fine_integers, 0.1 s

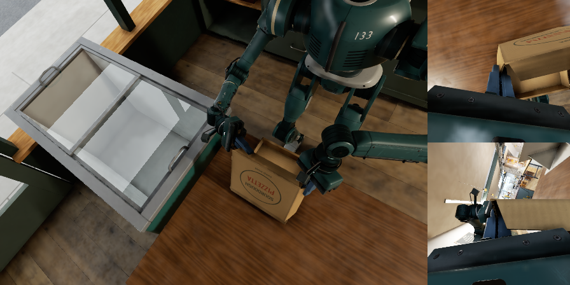R 544 -65 1075, 35 92 20, 49 1 -87, 2. L 551 130 1048, 38 -5 -92, -45 -88 -14, 2. Base. Camera 772 148 1800, -24 -40 -88, -57 80 -20
54375,-6499,107456,-13992,-801,-7016,203,55136,12976,104813,-29423,7483,-6058,202,0,0,0

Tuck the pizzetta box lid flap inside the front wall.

51894,-6536,106930,-14459,385,-5698,0,53251,13011,103918,-28929,7407,-7283,0,-2,2,1
